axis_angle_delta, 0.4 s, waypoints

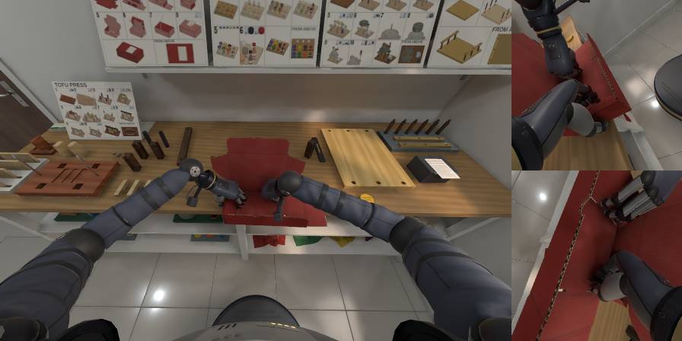R 516 -87 859, 22 -42 -88, 43 85 -30, 0, tips 14 35 124, 21 48 125, 3 47 122, -12 45 119, -26 50 108. L 479 98 873, 0 0 -100, -2 100 0, 42, tips 16 -20 124, 20 -73 125, 5 -81 125, -12 -80 121, -28 -90 109. Base. Head 0 48. Camera 126 0 1471, 67 0 -74, 0 -100 0

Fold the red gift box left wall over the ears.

right position: -0.2 -0.4 -1.5; rotation: -0.75 0.66 -0.05 2.0; thumb: 0.7 4.4 -2.5; index: -0.3 -2.3 -1.3; middle: 0.2 -0.4 -0.3; ring: 0.0 -0.1 0.0; little: -0.1 0.0 0.0
left position: 0.2 0.6 -0.2; rotation: -0.15 0.84 0.52 0.1; gripper: 2.4; thumb: 0.0 -1.1 -0.2; index: 0.0 0.9 -0.1; middle: 0.0 0.6 0.0; ring: 0.0 0.2 0.0; little: 0.0 0.0 0.0
base: 0.0 0.0 0.0
head: 0.2 0.0
